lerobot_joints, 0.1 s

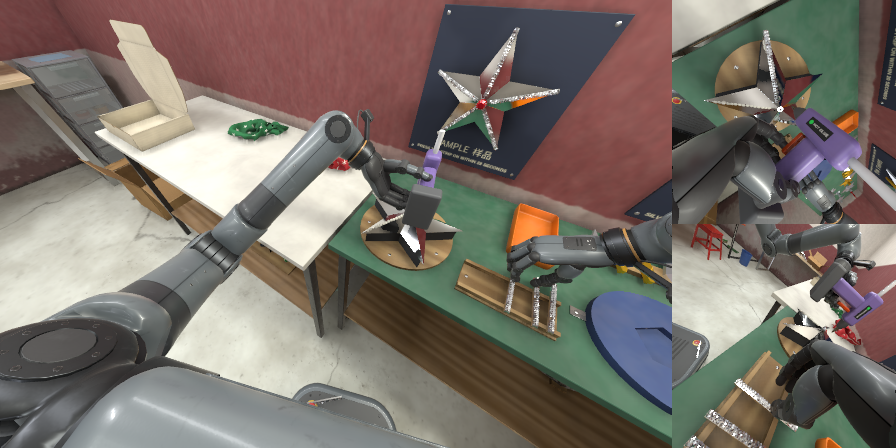R joints -3 83 4 117 113 -70 -51, 451 -332 902, -1 1 -100, 30 95 0, 19, tips 16 29 124, 25 65 125, 6 65 124, -14 65 121. L joints 44 27 -23 104 88 -83 138, 551 -75 1030, -16 -99 3, -8 4 100, 38, tips 17 -23 124, 27 -87 125, 6 -67 125, -14 -67 121. Torso joints 591. Base. Camera 127 18 1344, 65 15 -75, 23 -97 0
{"right_j1.pos": -2.5, "right_j2.pos": 83.3, "right_j3.pos": 4.0, "right_j4.pos": 117.0, "right_j5.pos": 113.4, "right_j6.pos": -70.1, "right_j7.pos": -50.8, "right_grip.pos": 20, "right_thumb_x.pos": 16.3, "right_thumb_y.pos": 28.8, "right_thumb_z.pos": 123.6, "right_index_x.pos": 25.1, "right_index_y.pos": 64.6, "right_index_z.pos": 124.7, "right_middle_x.pos": 5.6, "right_middle_y.pos": 64.8, "right_middle_z.pos": 124.2, "right_ring_x.pos": -14.2, "right_ring_y.pos": 64.9, "right_ring_z.pos": 120.7, "left_j1.pos": 44.0, "left_j2.pos": 26.6, "left_j3.pos": -23.3, "left_j4.pos": 103.9, "left_j5.pos": 87.7, "left_j6.pos": -83.0, "left_j7.pos": 138.4, "left_grip.pos": 40, "left_thumb_x.pos": 16.8, "left_thumb_y.pos": -22.5, "left_thumb_z.pos": 124.0, "left_index_x.pos": 27.2, "left_index_y.pos": -87.0, "left_index_z.pos": 124.7, "left_middle_x.pos": 5.6, "left_middle_y.pos": -66.9, "left_middle_z.pos": 125.5, "left_ring_x.pos": -14.4, "left_ring_y.pos": -67.0, "left_ring_z.pos": 121.1, "t1.pos": 591.4, "forward.pos": 0.0, "left.pos": 0.0, "turn_left.pos": 0.0}

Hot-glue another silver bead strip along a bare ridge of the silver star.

{"right_j1.pos": -2.7, "right_j2.pos": 81.4, "right_j3.pos": 0.7, "right_j4.pos": 116.3, "right_j5.pos": 110.6, "right_j6.pos": -68.7, "right_j7.pos": -52.5, "right_grip.pos": 20, "right_thumb_x.pos": 16.3, "right_thumb_y.pos": 28.9, "right_thumb_z.pos": 123.6, "right_index_x.pos": 24.6, "right_index_y.pos": 64.7, "right_index_z.pos": 124.7, "right_middle_x.pos": 5.6, "right_middle_y.pos": 65.2, "right_middle_z.pos": 125.0, "right_ring_x.pos": -14.5, "right_ring_y.pos": 64.5, "right_ring_z.pos": 120.8, "left_j1.pos": 44.1, "left_j2.pos": 26.7, "left_j3.pos": -23.2, "left_j4.pos": 103.9, "left_j5.pos": 87.9, "left_j6.pos": -83.1, "left_j7.pos": 138.4, "left_grip.pos": 24, "left_thumb_x.pos": 17.7, "left_thumb_y.pos": -36.6, "left_thumb_z.pos": 121.1, "left_index_x.pos": 29.1, "left_index_y.pos": -79.2, "left_index_z.pos": 125.0, "left_middle_x.pos": 5.6, "left_middle_y.pos": -54.2, "left_middle_z.pos": 120.6, "left_ring_x.pos": -14.4, "left_ring_y.pos": -68.0, "left_ring_z.pos": 121.1, "t1.pos": 591.5, "forward.pos": 0.0, "left.pos": 0.0, "turn_left.pos": 0.0}
